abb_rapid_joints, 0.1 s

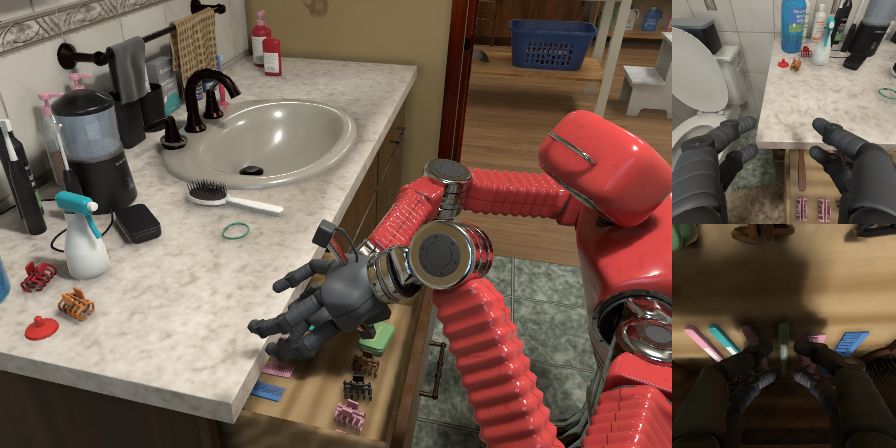R joints 127 -13 -92 67 65 -86 -6, 696 180 664, 56 -2 -83, 5 100 0, 22, tips 18 -19 147, 18 19 147, -18 19 147, -18 -18 147. L joints 118 74 -40 115 -106 88 -56, 629 420 937, 85 0 -53, 0 -100 0, 62, tips 18 39 147, 18 -39 147, -18 -39 147, -18 39 147. Torso joints 51. Camera 413 917 1392, 23 -82 -52, -96 -27 -1
T_ROB_R: MoveAbsJ [127.5,-13.3,-91.9,67.0,65.3,-85.7,-5.7], vmax, fine, tool0;
T_ROB_R: g_MoveTo 22.0;
T_ROB_R: Set_thumb [18.3,-19.3,146.9];
T_ROB_R: Set_index [18.4,18.7,146.7];
T_ROB_R: Set_middle [-18.4,18.9,146.7];
T_ROB_R: Set_ring [-18.4,-18.5,146.6];
T_ROB_L: MoveAbsJ [118.0,74.3,-40.3,114.5,-105.6,88.2,-56.1], vmax, fine, tool0;
T_ROB_L: g_MoveTo 62.0;
T_ROB_L: Set_thumb [18.4,39.0,146.7];
T_ROB_L: Set_index [18.4,-39.0,146.6];
T_ROB_L: Set_middle [-18.4,-39.0,146.6];
T_ROB_L: Set_ring [-18.4,38.9,146.6];
Set_torso [51.3];

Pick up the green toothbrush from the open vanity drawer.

T_ROB_R: MoveAbsJ [126.9,-13.4,-92.1,66.4,65.2,-85.4,-6.1], vmax, fine, tool0;
T_ROB_R: g_MoveTo 22.8;
T_ROB_R: Set_thumb [18.3,-19.6,147.1];
T_ROB_R: Set_index [18.4,19.1,147.0];
T_ROB_R: Set_middle [-18.4,19.7,146.9];
T_ROB_R: Set_ring [-18.4,-19.3,146.7];
T_ROB_L: g_MoveTo 62.6;
T_ROB_L: Set_thumb [18.4,39.4,147.0];
T_ROB_L: Set_index [18.4,-39.3,146.7];
T_ROB_L: Set_middle [-18.4,-39.3,146.7];
T_ROB_L: Set_ring [-18.4,39.3,146.7];
